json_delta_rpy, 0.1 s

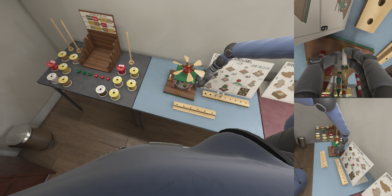R 681 -504 69, 0 36 -93, -99 15 6, 3, tips 0 -14 177, 15 13 178, -15 10 178. Base. Camera 122 -18 932, 48 -6 -88, -12 -99 -1

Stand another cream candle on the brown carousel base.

{"arm": {"grip": 0.06, "thumb": {"thumb_x": 0.0, "thumb_y": -2.1, "thumb_z": 0.1}, "index": {"index_x": 0.0, "index_y": 1.3, "index_z": 0.1}, "middle": {"middle_x": 0.0, "middle_y": 1.1, "middle_z": 0.1}}}
